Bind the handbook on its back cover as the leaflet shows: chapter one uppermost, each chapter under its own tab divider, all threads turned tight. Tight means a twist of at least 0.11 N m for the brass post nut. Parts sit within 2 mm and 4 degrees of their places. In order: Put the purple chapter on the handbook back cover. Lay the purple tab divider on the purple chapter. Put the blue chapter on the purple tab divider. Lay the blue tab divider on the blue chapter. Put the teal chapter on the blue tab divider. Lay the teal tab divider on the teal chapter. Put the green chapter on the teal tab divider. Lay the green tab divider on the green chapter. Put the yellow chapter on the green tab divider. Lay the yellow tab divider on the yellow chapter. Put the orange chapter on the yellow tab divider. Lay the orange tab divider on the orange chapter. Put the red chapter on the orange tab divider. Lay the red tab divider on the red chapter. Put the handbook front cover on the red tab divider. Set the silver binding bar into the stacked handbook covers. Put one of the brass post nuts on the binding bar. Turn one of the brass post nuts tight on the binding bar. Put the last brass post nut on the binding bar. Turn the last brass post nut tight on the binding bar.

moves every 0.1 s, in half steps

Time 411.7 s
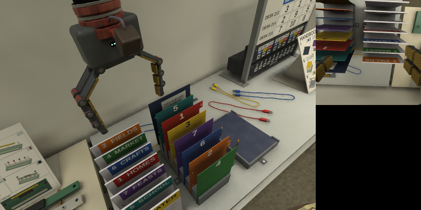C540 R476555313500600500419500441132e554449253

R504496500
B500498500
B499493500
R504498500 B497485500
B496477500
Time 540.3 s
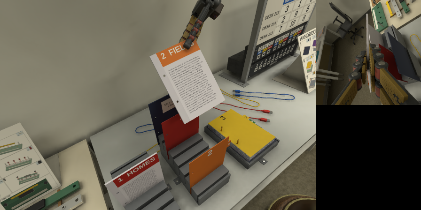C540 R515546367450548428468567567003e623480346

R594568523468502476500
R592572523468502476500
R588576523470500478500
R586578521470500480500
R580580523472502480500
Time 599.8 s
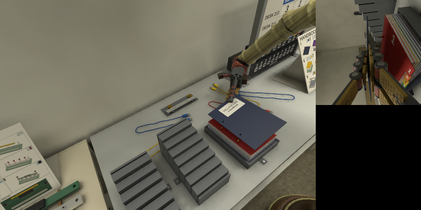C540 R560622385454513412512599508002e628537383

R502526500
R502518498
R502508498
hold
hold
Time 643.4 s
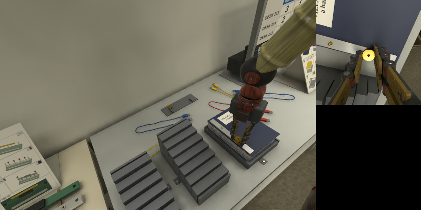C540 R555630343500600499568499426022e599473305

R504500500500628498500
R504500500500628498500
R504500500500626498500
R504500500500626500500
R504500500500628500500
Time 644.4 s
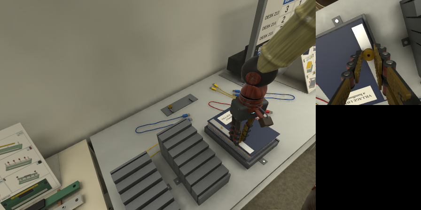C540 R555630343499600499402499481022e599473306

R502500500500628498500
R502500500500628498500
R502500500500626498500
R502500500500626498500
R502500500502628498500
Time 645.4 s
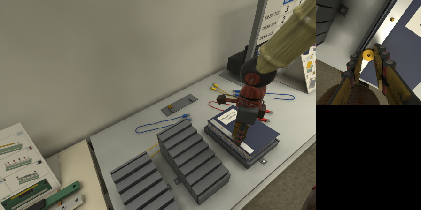C540 R555630343500600499545501589022e598473306

hold
hold
hold
hold
hold
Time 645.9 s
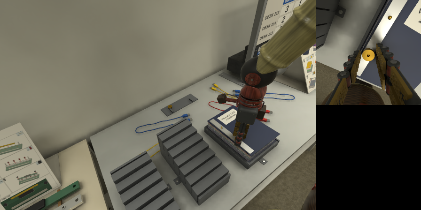C540 R555630343500600499547501588031e598473306

R502496500500450500500
R502496500500400500500
R502494500500374500500
R504494500500374502500
R504494500500374502500
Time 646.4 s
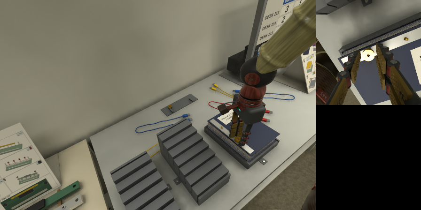C540 R555630343500600499472501596031e598473305

R504496500500374502500
R502496500500372500500
R502496500500372500500
R502498500500372500500
R504498500500374502500
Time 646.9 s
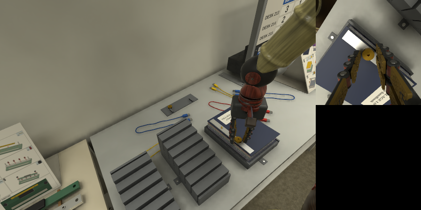C540 R555630343500600500401500517031e598473305

R504498500500374502500
R504496500500372500500e500506502
R502496500500372500500
R502496500500372500500
R502496500500374502500
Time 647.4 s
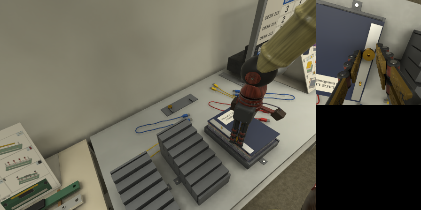C540 R555630343500600499442499419031e599473305

R502498500500374500500
R502498500500372500500
R500498500500372500500
R502496500500374502500
R502496500500374502500
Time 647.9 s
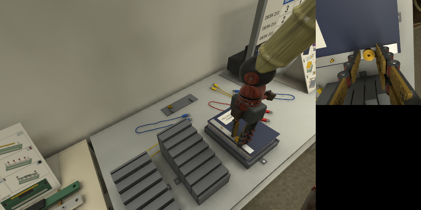C540 R555630343500600499547499412031e598473305

R502496498500372502500
R502498498500372500500
R502498498500372500500
R502498500500374500500
R504496500500374502500
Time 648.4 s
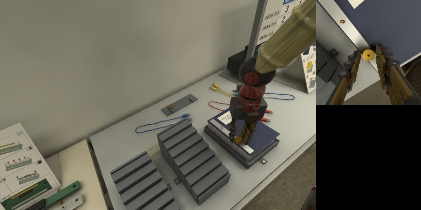C540 R555630343501600499600499504031e598473305

R504496498500382502469
R504496498500422502500
R502498498500468500500
hold
hold
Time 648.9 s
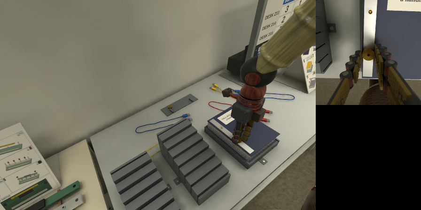C540 R555630343500600500582500558023e598473305

hold
hold
hold
hold
hold
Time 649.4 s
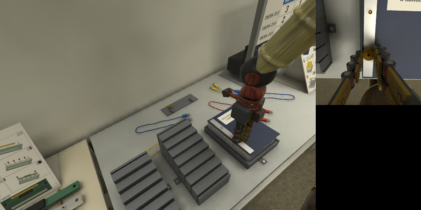C540 R555630343500600500582500557022e598473305

R504498500500550500500
R502498502500598500500
R504500502500624500500
R504500502500626500500
R504502500500628498500
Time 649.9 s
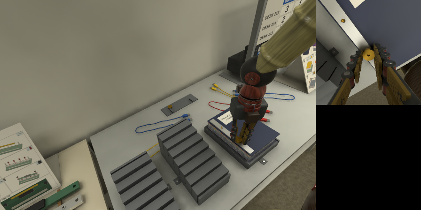C540 R555630343500600499599500484022e598473305

R504502500500628498500
R504502500500626498500
R504502500500626500500
R504502500500626498500
R504502500500628498500
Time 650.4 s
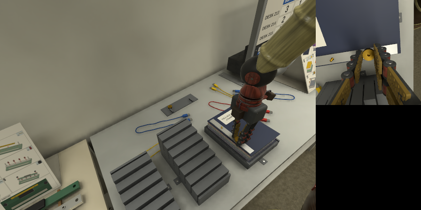C540 R555630343500600499529499404022e598473306

R504502500500628498500
R504502500500628500500
R504502500500626500500
R504502500500626500500
R504502498500626500500
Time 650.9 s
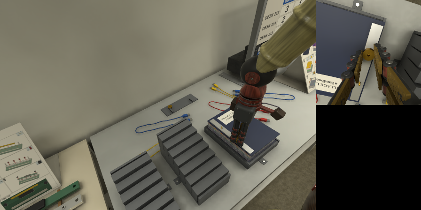C540 R555630343500600499427499432022e598473306

R504502498500628500500
R502502498500628498500
R502502498500626498500
R502502498500626500500
R502500500500626500500
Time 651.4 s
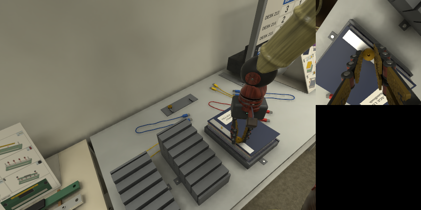C540 R555630343500600499407500536022e598473306

R502500500500628500500
R502500500500628498500
R502500500500626498500
R502500500500626498500
R502500500502626500500
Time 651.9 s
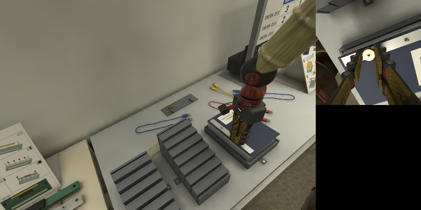C540 R555630343500600499492501600022e598473306

R502500500502620500510
R502500500500578500509
R502500500500532500500
hold
hold
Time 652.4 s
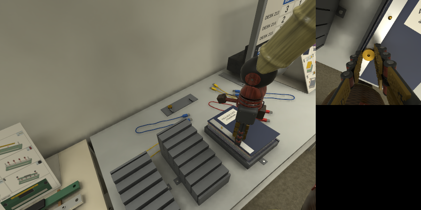C540 R555630343500600499547500588025e597473306

hold
hold
hold
R504496500500450500500
R504496500500402500500
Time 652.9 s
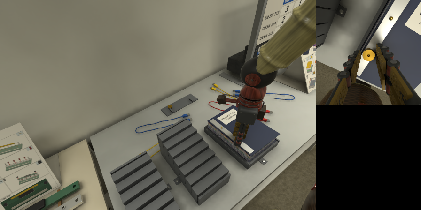C540 R555631343500600500537500593031e597473306

R502496500500376500500
R502494500500374502500
R504494500500374502500
R504494500500374500500
R504496500500374500500
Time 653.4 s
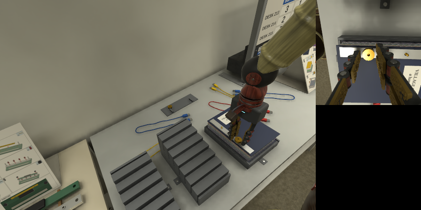C540 R555630343500600500434500575031e598472306

R502498500500374500500
R504498500498374500500
R502496500498374500500
R502496500500374502500
R502498500500374502500
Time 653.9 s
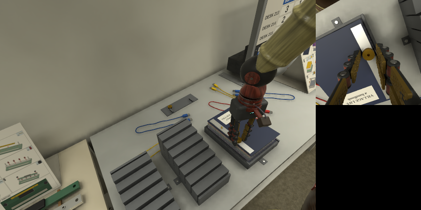C540 R555630343500600499403500474031e598472306

R504498500500374502500
R502496500500374500500
R502496500500374500500
R502496500500382500469
R502498500500422502500
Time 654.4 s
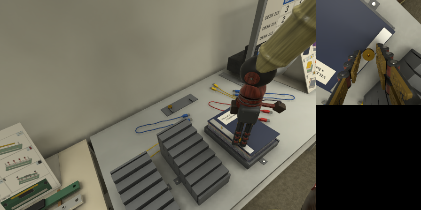C540 R555630343501600499478499402031e598473306

R502498500500468502500
hold
R502496500500500500500
hold
hold
